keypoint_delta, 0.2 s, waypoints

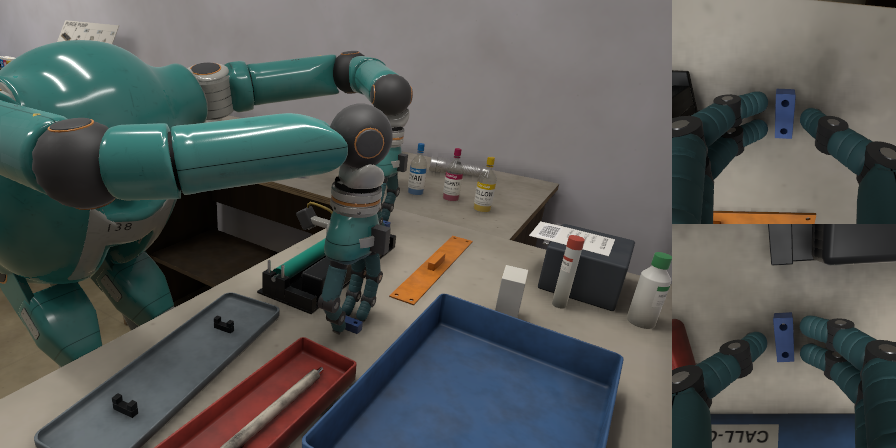R 34 359 551, 0 100 -1, 52 1 85, 24, tips 0 -21 146, 12 20 147, -12 20 147. L 106 359 897, 1 100 1, 53 -1 85, 23, tips 0 21 145, 12 -20 147, -12 -20 147. Camera 379, 2 39 92, 100 -5 0

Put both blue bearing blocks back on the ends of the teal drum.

R500504500502500504498500496t500500500i500500500m500500500 L500505500498500496502500504t500500500i500500500m500500500
